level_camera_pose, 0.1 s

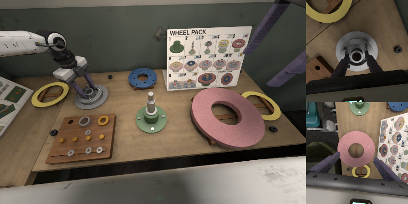R 290 177 256, 0 100 0, 6 0 100, 128. L -340 436 384, 0 100 0, 35 0 94, 57. Base. Head -5 54. Camera 480, 0 81 59, 100 0 0
R573544314500600500506500600128 L415609346500600500535500594057 B500500500 E500500

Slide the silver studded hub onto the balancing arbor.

L415611346500600500535500594057
